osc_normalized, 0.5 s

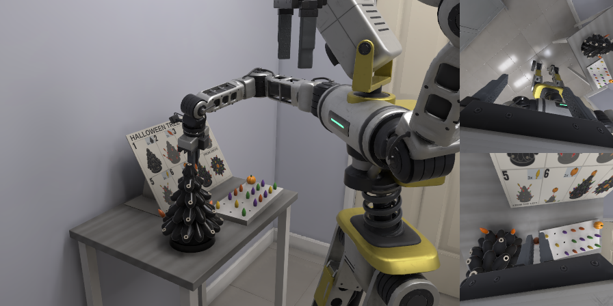R 422 -373 192, 2 -27 -96, -57 -80 21, 12. L 280 195 591, 0 0 -100, 0 -100 0, 110. Base. Camera 480 864 669, -13 -93 -34, -99 14 0

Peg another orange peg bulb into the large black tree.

[0.523, 0.453, 0.001, -0.042, 0.247, 0.235, 1.00, 0.000, 0.000, 0.000, 0.000, 0.000, 0.000, -1.00, 0.000, 0.000, 0.000]
